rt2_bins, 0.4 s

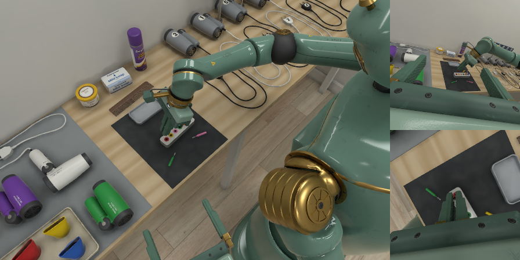R 488 227 73, 10 36 -93, 97 -26 0, 5. L 224 410 262, 95 -31 -7, -30 -95 11, 110. Camera 107 493 816, 37 -38 -85, -70 -72 2

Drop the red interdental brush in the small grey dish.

0 173 119 127 148 120 107 255 128 128 128 128 128 128 0
